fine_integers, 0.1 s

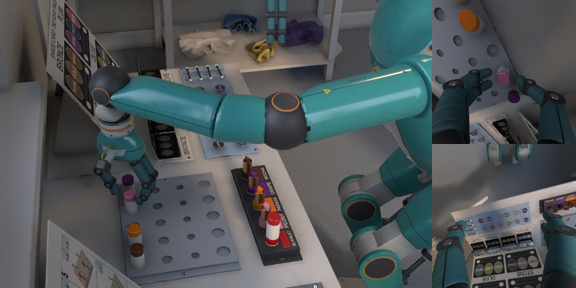R 385 -49 255, 0 0 -100, 0 100 0, 126, tips 0 -75 146, 12 74 147, -12 74 147. L 680 271 54, -4 1 -100, 94 -33 -5, 40, tips 0 29 145, 12 -28 147, -12 -28 146. Camera 518 1133 816, -1 -80 -60, -100 1 0
38489,-4858,25548,-24,-31412,-2,12610,0,-7488,14559,1152,7362,14674,-1151,7362,14674,67976,27055,5354,-25352,-17935,447,3988,0,2884,14532,1152,-2836,14664,-1152,-2793,14636

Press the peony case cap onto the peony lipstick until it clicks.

38474,-4848,25557,-15,-31413,-1,12610,0,-7487,14560,1151,7360,14675,-1151,7360,14675,67987,27106,4451,-25356,-17942,434,3105,0,2390,14532,1152,-2343,14664,-1151,-2349,14636
